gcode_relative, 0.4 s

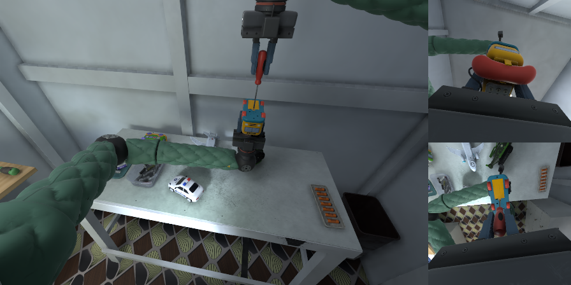R 632 -27 550, 1 0 -100, 11 -99 0, 22. L 651 -27 398, 0 0 100, -1 100 0, 57. Base. Head 9 39. Camera 149 14 690, 76 13 -64, 16 -99 0

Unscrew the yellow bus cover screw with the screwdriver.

T1 G91 G1 X-0.4 Y-2.5 Z0.0 A0.4 B0.2 C-47.5 S0.0
T2 G91 G1 X-0.2 Y-0.2 Z0.1 A0.0 B0.0 C0.0 S47.4
